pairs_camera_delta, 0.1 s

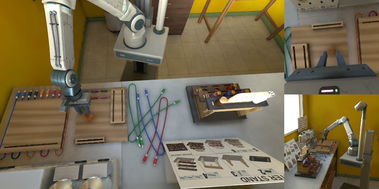R -293 90 644, 1 69 73, -100 5 -4, 30. Base. Camera 740, 1 -40 -92

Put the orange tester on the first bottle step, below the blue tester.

position x=+0 y=+9 z=+15 rotation rx=-0.2 ry=+0.1 rz=+0.0 | base forward=+0 left=+0 turn_left=+0.0
